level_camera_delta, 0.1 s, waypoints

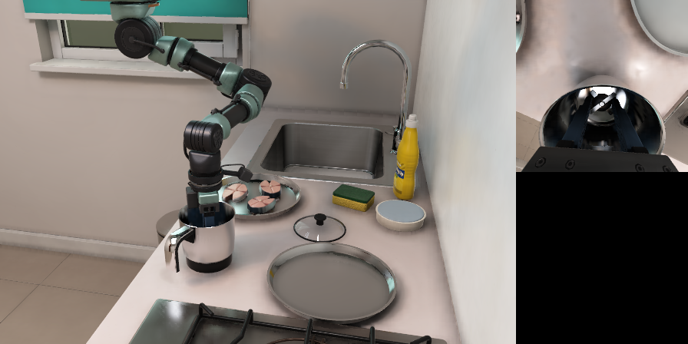R -105 565 883, 0 100 0, 21 0 -98, 38. Camera 603, 0 41 91, 100 1 0

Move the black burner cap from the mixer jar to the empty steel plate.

R500499500500501501490
